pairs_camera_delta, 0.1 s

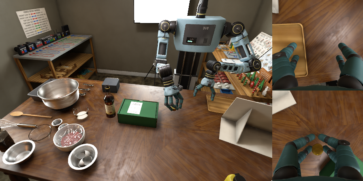R 231 99 852, 31 95 10, -83 32 -46, 6, tips 18 -13 128, 19 9 127, -19 21 131, -19 -21 131. L 477 39 1047, -13 92 37, -93 -24 27, 101, tips 19 59 131, 19 -59 131, -19 -59 131, -19 59 131. Base. Camera 1581, -1 -83 -56

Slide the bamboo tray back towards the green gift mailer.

R: position x=-2 y=+39 z=+23 rotation rx=+0.0 ry=+0.0 rz=+0.1 grip=-1 thumb thumb_x=+0 thumb_y=+0 thumb_z=+0 index index_x=+0 index_y=-1 index_z=+0 middle middle_x=+0 middle_y=-12 middle_z=-4 ring ring_x=+0 ring_y=+12 ring_z=-4 | L: position x=+2 y=+27 z=+19 rotation rx=-0.1 ry=+0.0 rz=+0.0 grip=+1 thumb thumb_x=+0 thumb_y=+1 thumb_z=+0 index index_x=+0 index_y=+0 index_z=+0 middle middle_x=+0 middle_y=+0 middle_z=+0 ring ring_x=+0 ring_y=+1 ring_z=+0 | base forward=+0 left=+0 turn_left=+0.0
